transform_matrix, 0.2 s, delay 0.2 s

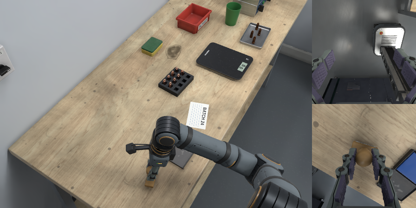R 429 -279 972, 17 13 -98, 57 -82 -1, 28. L 402 338 1140, 0 0 -100, 0 -100 0, 106. Camera 145 118 1908, 35 -53 -77, -84 -54 -1
right matrix: 0.802 0.572 0.171 0.429 0.557 -0.820 0.131 -0.279 0.215 -0.010 -0.977 0.972; gripper: 0.028
left matrix: 1.000 0.000 -0.002 0.402 0.000 -1.000 0.001 0.338 -0.002 -0.001 -1.000 1.140; gripper: 0.106

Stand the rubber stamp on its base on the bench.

right matrix: 0.802 0.572 0.171 0.428 0.557 -0.820 0.130 -0.280 0.215 -0.009 -0.977 0.960; gripper: 0.000
left matrix: 1.000 0.000 -0.003 0.402 0.000 -1.000 0.002 0.337 -0.003 -0.002 -1.000 1.140
